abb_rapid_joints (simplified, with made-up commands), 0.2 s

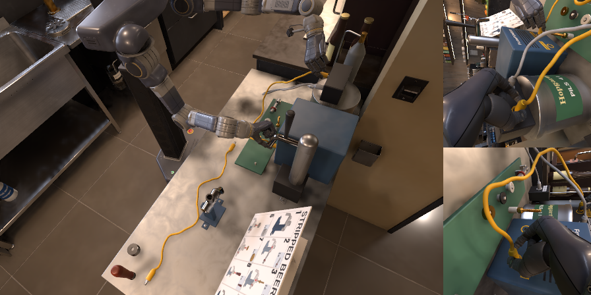R joints 5 24 20 93 37 -86 -111, 570 -256 61, 66 -15 -74, 22 98 0, 7, tips 15 30 124, 16 58 126, 6 45 63, -10 43 56, -22 41 51. L joints 10 85 -64 42 99 -62 -95, 707 -16 228, 60 -16 -78, 26 97 0, 7, tips 14 -29 124, 16 -58 126, 7 -45 63, -10 -43 56, -22 -42 51. Torso joints 591. Base. Camera 611 -839 893, -23 52 -83, 96 28 -9
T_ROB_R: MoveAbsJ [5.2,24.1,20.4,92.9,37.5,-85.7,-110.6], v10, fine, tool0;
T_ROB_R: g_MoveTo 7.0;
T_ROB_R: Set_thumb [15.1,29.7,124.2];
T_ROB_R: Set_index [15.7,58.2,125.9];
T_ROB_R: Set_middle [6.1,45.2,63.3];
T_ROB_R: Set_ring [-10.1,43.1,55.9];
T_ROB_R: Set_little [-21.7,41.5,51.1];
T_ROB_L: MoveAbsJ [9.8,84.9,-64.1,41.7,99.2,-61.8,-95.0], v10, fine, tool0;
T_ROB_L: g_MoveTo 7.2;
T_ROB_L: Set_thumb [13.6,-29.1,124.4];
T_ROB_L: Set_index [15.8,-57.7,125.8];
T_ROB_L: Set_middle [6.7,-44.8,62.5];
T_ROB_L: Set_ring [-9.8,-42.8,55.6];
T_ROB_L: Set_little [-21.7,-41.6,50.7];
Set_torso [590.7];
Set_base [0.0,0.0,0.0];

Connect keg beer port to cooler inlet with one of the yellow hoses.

T_ROB_R: MoveAbsJ [5.3,24.2,20.4,92.8,37.4,-85.7,-110.6], v10, fine, tool0;
T_ROB_R: g_MoveTo 10.1;
T_ROB_R: Set_thumb [15.1,26.7,124.2];
T_ROB_R: Set_index [15.7,61.2,125.9];
T_ROB_R: Set_middle [6.0,44.6,63.7];
T_ROB_R: Set_ring [-10.2,43.4,55.6];
T_ROB_R: Set_little [-21.3,41.5,51.2];
T_ROB_L: MoveAbsJ [9.8,84.9,-64.1,41.8,99.2,-61.9,-94.9], v10, fine, tool0;
T_ROB_L: g_MoveTo 10.3;
T_ROB_L: Set_thumb [13.6,-26.1,123.4];
T_ROB_L: Set_index [14.8,-60.7,124.8];
T_ROB_L: Set_middle [6.7,-44.8,62.4];
T_ROB_L: Set_ring [-9.9,-43.0,55.2];
T_ROB_L: Set_little [-21.1,-41.2,51.1];
Set_base [-0.1,0.0,0.0];
